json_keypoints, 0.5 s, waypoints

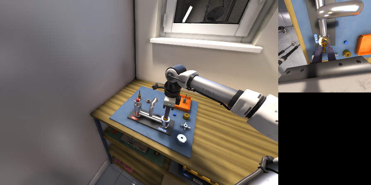R 672 -26 120, 0 0 -100, 99 -11 0, 17. Base. Camera 255 22 526, 79 20 -58, 25 -97 0
{"arm": {"points": [671.1, -26.1, 239.7, 653.5, -23.8, 119.6, 689.9, -27.8, 119.8]}, "base": [0.0, 0.0, 0.000]}

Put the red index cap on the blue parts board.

{"arm": {"points": [671.1, -26.1, 248.4, 644.8, -23.2, 128.3, 698.4, -28.4, 128.5]}, "base": [-0.1, -0.1, 0.000]}
